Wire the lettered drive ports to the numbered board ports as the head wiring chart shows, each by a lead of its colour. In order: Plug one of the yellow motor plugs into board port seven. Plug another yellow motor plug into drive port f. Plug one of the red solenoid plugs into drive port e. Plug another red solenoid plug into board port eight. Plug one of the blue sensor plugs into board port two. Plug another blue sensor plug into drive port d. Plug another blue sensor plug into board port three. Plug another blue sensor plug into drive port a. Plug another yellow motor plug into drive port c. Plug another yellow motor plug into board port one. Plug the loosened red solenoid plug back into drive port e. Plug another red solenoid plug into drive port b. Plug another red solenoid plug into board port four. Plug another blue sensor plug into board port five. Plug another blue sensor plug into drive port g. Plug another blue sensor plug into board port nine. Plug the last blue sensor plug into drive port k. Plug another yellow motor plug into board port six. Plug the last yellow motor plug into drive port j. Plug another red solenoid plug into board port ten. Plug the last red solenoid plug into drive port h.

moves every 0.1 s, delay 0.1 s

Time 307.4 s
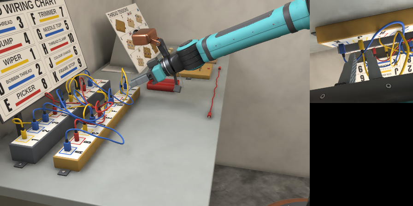C523 R482592504414549514484500401021

R534481495498509488500
R531485495497510487500
R528488496496511486500
R525491496496513486500
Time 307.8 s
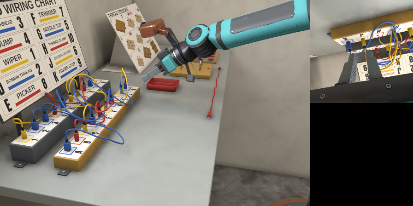C523 R494586502424562521473499404021

R525493496496514485500
R528494495494517482500
R534493493490521478500
R539495493487526475500
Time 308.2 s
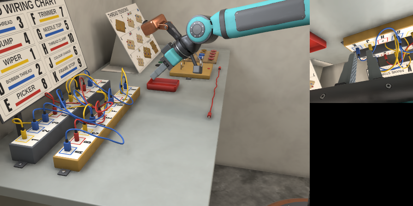C523 R503584500443577527456499410021

R541496492485529475500
R541499491483530476500
R540501490481530477500
R539503489479530479500
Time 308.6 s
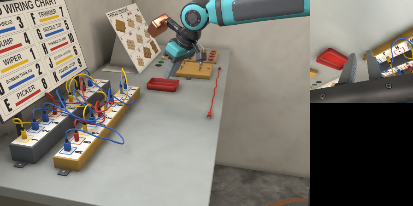C523 R517584497475594524428499430021

R538504488477530481500
R538506487476530484500
R538507487475531487500
R537510487474531489500
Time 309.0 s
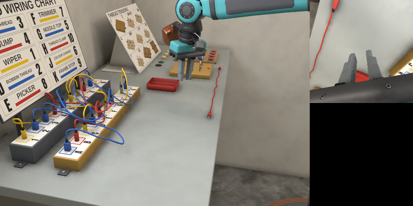C523 R529585493498600502408499460021

R536512487474531491500
R534514486473531494500
R533515486474530497500
R530516487476528499500
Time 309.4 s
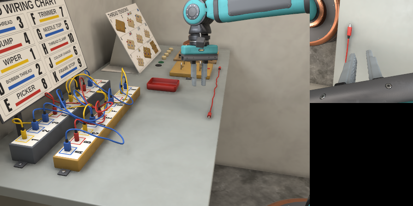C523 R541590488501596472400500496021

R525516488479525501500
R519516489484520501500
R514516489489515502500
R509512492493509501500
